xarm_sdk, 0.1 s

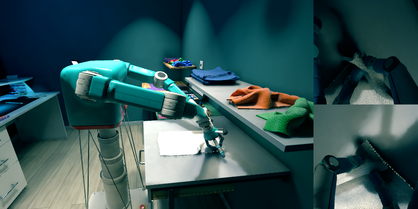R 623 -145 774, 47 1 -88, -88 5 -47, 18, tips 0 -16 123, 96 0 108, 0 15 123, -96 0 108. L 664 61 781, 66 1 -75, 74 14 66, 3, tips 0 6 122, 75 0 122, 0 -11 120, -76 0 122. Base. Camera 267 -899 1298, 4 94 -33, 100 -5 -3
right.set_servo_cartesian([623.1, -145.2, 774.4, -152.2, 2.1, -92.1])
right.set_gripper_position(120)
right.move_thumb(0.0, -15.9, 123.0)
right.move_index(96.0, 0.0, 108.4)
right.move_middle(0.0, 15.3, 122.9)
right.move_ring(-96.4, 0.0, 108.1)
left.set_servo_cartesian([663.9, 60.5, 780.9, 138.7, 5.1, 96.3])
left.set_gripper_position(20)
left.move_thumb(0.0, 5.7, 122.4)
left.move_index(75.2, 0.0, 121.8)
left.move_middle(0.0, -10.7, 119.9)
left.move_ring(-75.7, 0.0, 121.9)
base.move(0.0, 0.0, 0.0)

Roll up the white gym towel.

right.set_servo_cartesian([613.7, -145.0, 773.6, -154.7, 1.5, -91.7])
right.set_gripper_position(137)
right.move_thumb(0.0, -16.2, 123.0)
right.move_index(95.6, 0.0, 108.6)
right.move_middle(0.0, 18.3, 123.9)
right.move_ring(-95.8, 0.0, 108.3)
left.set_servo_cartesian([663.8, 60.8, 780.8, 138.6, 5.1, 96.3])
left.set_gripper_position(0)
left.move_thumb(0.0, -20.3, 100.4)
left.move_index(76.0, 0.0, 121.8)
left.move_middle(0.0, 22.0, 92.4)
left.move_ring(-75.9, 0.0, 121.9)
base.move(0.2, 0.0, 0.0)
